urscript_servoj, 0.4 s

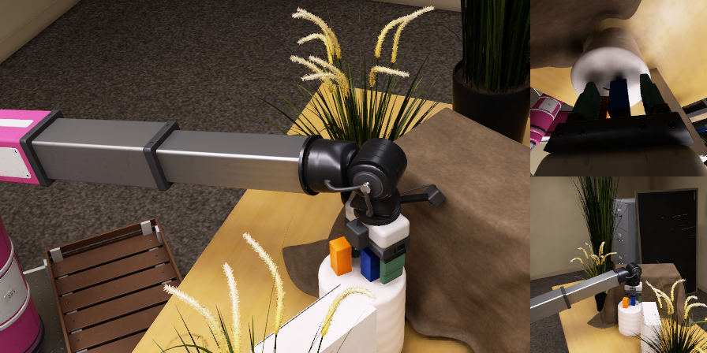R joints 46 101 245 245 0 -101 -58, 638 -733 933, 0 0 -100, 21 -98 0, 62. Camera 218 -1568 1859, 22 75 -62, 93 -35 -8
servoj([0.8098, 1.7637, 0.245, 0.245, 0.0022, -1.7636, -1.0176])
rq_move(87)

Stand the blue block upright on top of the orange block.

servoj([0.8083, 1.7632, 0.245, 0.245, -0.0047, -1.7588, -1.0174])
rq_move(195)
